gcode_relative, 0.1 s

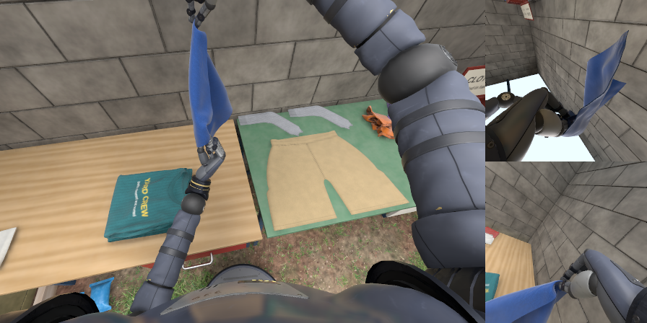R 642 59 1439, 18 43 -88, 35 81 47, 0, tips 13 39 125, 17 50 125, 6 45 63, -10 43 56, -22 42 51. L 517 75 1194, 60 22 77, -36 93 1, 0, tips 14 -39 125, 17 -49 125, 7 -45 62, -10 -43 56, -22 -42 51. Base. Head -5 55. Camera 122 -6 1597, 57 -5 -82, -9 -100 0

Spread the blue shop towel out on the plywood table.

T1 G91 G1 X5.4 Y-5.4 Z-5.9 A-0.5 B0.1 C-1.1 S0.0
T2 G91 G1 X-2.3 Y-0.3 Z-0.7 A-1.1 B2.6 C-0.7 S0.0
